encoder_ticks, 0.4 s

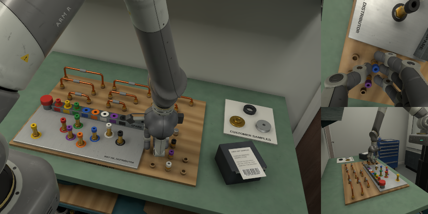R joints 23 43 -6 117 18 22 -75, 490 -213 55, 7 3 -100, 94 34 7, 12, tips 0 -16 175, 30 7 178, 0 19 178, -30 9 177. Torso joints 926. Base. Camera -120 -318 758, 75 13 -65, 26 -96 9
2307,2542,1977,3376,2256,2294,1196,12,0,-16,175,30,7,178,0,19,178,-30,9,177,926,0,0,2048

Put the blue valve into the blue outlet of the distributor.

2255,2494,1943,3391,2242,2339,1243,0,0,-13,174,30,6,178,0,15,177,-30,8,177,926,0,0,2048
